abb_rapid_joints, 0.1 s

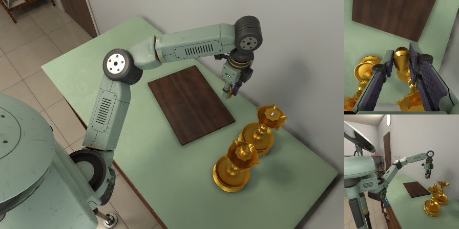R joints -37 120 79 76 63 107 -139, 752 -61 234, 0 0 -100, 100 5 0, 25. Torso joints 619. Base. Camera 278 -312 901, 34 40 -85, 75 -66 -1
MoveAbsJ [-37.4,119.6,78.6,76.1,62.5,106.7,-138.7], vmax, fine, tool0;
g_MoveTo 24.7;
Set_torso [618.8];
Set_base [0.0,0.0,0.0];

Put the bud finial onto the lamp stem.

MoveAbsJ [-28.0,121.2,81.7,67.9,62.9,107.7,-141.4], vmax, fine, tool0;
g_MoveTo 0.0;
Set_base [-0.2,0.0,0.0];
